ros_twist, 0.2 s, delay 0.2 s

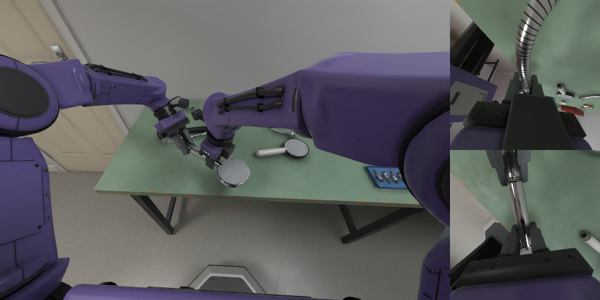R 446 56 100, 12 18 -98, 85 -52 1, 24. L 498 145 95, -42 -50 -76, 85 -50 -14, 23. Camera 129 3 523, 65 3 -76, 5 -100 0

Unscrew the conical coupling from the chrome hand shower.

right_twist: {linear: {x: 0.000, y: 0.000, z: 0.000}, angular: {x: 0.00, y: 0.00, z: 0.00}}
right_gripper: {position: 0.000}
left_twist: {linear: {x: 0.003, y: -0.003, z: 0.001}, angular: {x: -0.94, y: -1.53, z: 0.02}}
left_gripper: {position: 0.036}
